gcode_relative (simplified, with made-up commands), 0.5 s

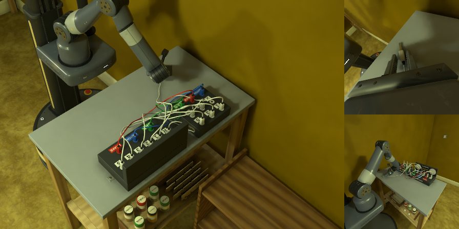R 404 231 819, -58 54 -61, 67 74 0, 27. Base. Camera 1470 -730 2144, -47 46 -75, 68 73 2

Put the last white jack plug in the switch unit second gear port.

G91 G1 X-2.1 Y1.1 Z-3.2 A0.0 B0.0 C0.0 S0.0
